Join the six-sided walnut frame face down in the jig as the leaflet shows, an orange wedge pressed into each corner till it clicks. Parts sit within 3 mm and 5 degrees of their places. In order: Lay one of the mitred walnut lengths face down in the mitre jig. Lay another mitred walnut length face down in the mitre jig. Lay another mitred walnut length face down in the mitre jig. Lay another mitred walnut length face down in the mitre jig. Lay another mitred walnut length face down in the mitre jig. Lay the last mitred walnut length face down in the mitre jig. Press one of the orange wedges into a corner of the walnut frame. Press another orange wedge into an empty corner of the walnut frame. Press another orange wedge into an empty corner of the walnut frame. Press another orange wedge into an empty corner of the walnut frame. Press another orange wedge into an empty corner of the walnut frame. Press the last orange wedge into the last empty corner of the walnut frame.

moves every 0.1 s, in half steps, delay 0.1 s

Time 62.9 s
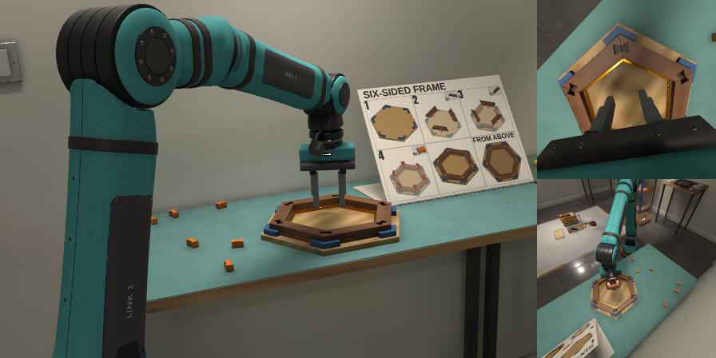C515 R521597549500600500400500509042

R335500465500484502500
R338506464500484502500
R347520466500486502500
R362534471500488502500
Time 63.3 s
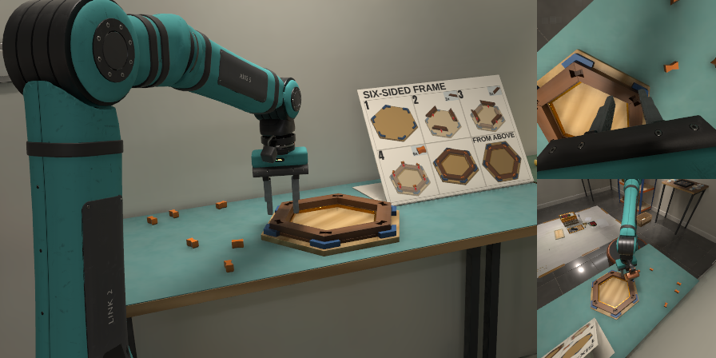C515 R497598544501600500400501500042

R390538476500490502500
R418534483500492502500
R450520490
R472510492
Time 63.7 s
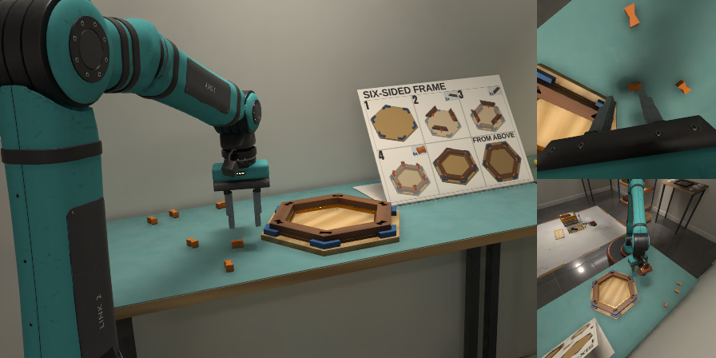C515 R478603540500600500400500494042

R488502495
hold
hold
hold
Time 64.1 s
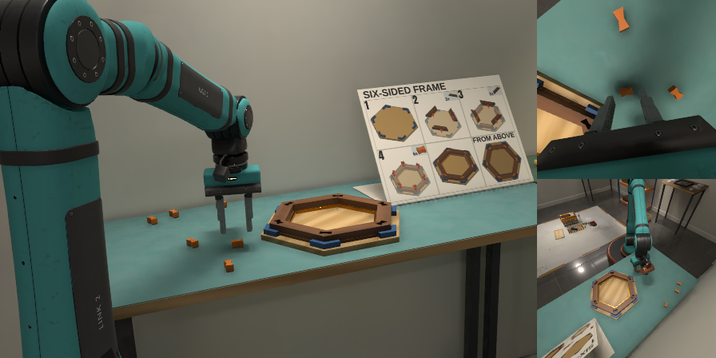C515 R475604540500600500400500493042

R500512500
R500526500
R500536500
R498534500
R498522500
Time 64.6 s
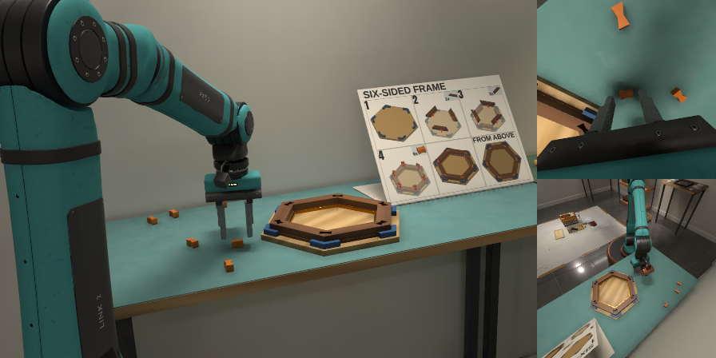C515 R475608540500600500400500493042

hold
hold
R500500498500498500493
hold
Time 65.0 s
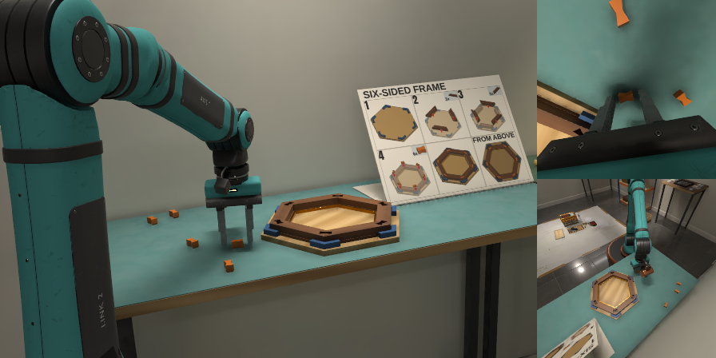C515 R475610540500600500400500493042

R500500498
hold
hold
R498498498500500498465
hold
